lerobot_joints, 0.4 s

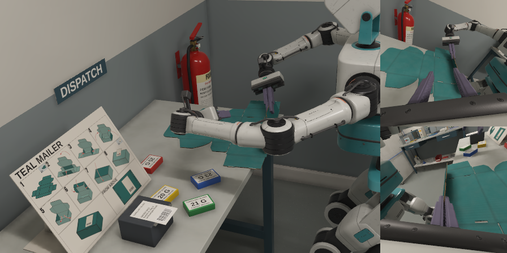R joints 85 46 -102 87 -27 65 -69, 420 -55 855, -33 82 -46, 91 15 -39, 3. L joints 87 60 -89 67 -23 86 -61, 506 243 960, -6 -92 -38, -88 -13 46, 55. Torso joints 256. Base. Camera -100 1562 1698, 43 -78 -47, -89 -44 -9
{"right_j1.pos": 84.8, "right_j2.pos": 45.6, "right_j3.pos": -101.5, "right_j4.pos": 87.5, "right_j5.pos": -26.5, "right_j6.pos": 64.8, "right_j7.pos": -69.0, "right_grip.pos": 2, "left_j1.pos": 86.5, "left_j2.pos": 59.8, "left_j3.pos": -88.6, "left_j4.pos": 67.0, "left_j5.pos": -23.4, "left_j6.pos": 86.2, "left_j7.pos": -61.0, "left_grip.pos": 43, "t1.pos": 255.6, "forward.pos": 0.0, "left.pos": 0.0, "turn_left.pos": 0.0}

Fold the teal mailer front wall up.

{"right_j1.pos": 91.2, "right_j2.pos": 61.3, "right_j3.pos": -99.7, "right_j4.pos": 113.1, "right_j5.pos": -36.7, "right_j6.pos": 46.9, "right_j7.pos": -75.3, "right_grip.pos": 0, "left_j1.pos": 79.2, "left_j2.pos": 55.5, "left_j3.pos": -93.3, "left_j4.pos": 54.0, "left_j5.pos": -4.0, "left_j6.pos": 93.1, "left_j7.pos": -37.8, "left_grip.pos": 43, "t1.pos": 254.9, "forward.pos": 0.1, "left.pos": 0.0, "turn_left.pos": 0.0}
